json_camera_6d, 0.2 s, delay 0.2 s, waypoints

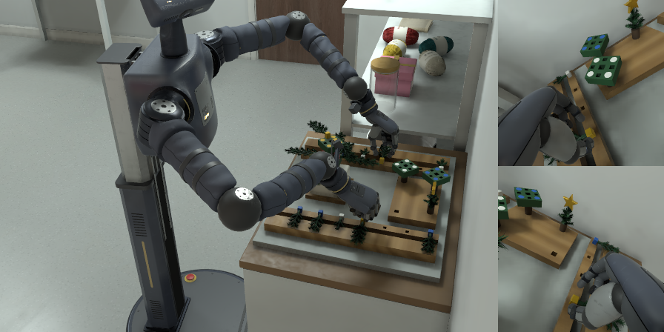R 314 129 1602, 15 64 75, 94 15 -31, 15, tips 15 25 125, 15 68 126, 7 43 75, -10 40 66, -22 39 60. L 420 -41 1840, 1 89 45, -94 -15 31, 15, tips 14 -26 124, 15 -68 126, 6 -43 74, -10 -40 66, -22 -39 59. Base. Camera 1100, -5 -83 -56
{"right": {"position": [0.314, 0.129, 1.602], "rotation": [0.306, -0.753, 0.583, 0.941, 0.145, -0.306], "gripper": 0.015, "thumb": [0.015, 0.025, 0.125], "index": [0.015, 0.068, 0.126], "middle": [0.007, 0.043, 0.075], "ring": [-0.010, 0.040, 0.066], "little": [-0.022, 0.039, 0.060]}, "left": {"position": [0.420, -0.041, 1.840], "rotation": [-0.343, 0.423, -0.839, -0.939, -0.148, 0.310], "gripper": 0.015, "thumb": [0.014, -0.026, 0.124], "index": [0.015, -0.068, 0.126], "middle": [0.006, -0.043, 0.074], "ring": [-0.010, -0.040, 0.066], "little": [-0.022, -0.039, 0.059]}, "base": [0.000, 0.000, 0.000]}

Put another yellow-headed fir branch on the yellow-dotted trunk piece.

{"right": {"position": [0.314, 0.129, 1.602], "rotation": [0.306, -0.753, 0.582, 0.941, 0.146, -0.306], "gripper": 0.015, "thumb": [0.015, 0.025, 0.125], "index": [0.015, 0.068, 0.126], "middle": [0.006, 0.043, 0.074], "ring": [-0.010, 0.041, 0.066], "little": [-0.021, 0.039, 0.059]}, "left": {"position": [0.420, -0.035, 1.844], "rotation": [-0.341, 0.422, -0.840, -0.940, -0.146, 0.308], "gripper": 0.011, "thumb": [0.015, -0.031, 0.124], "index": [0.015, -0.063, 0.126], "middle": [0.007, -0.043, 0.074], "ring": [-0.010, -0.040, 0.065], "little": [-0.021, -0.039, 0.059]}, "base": [0.000, 0.000, 0.000]}
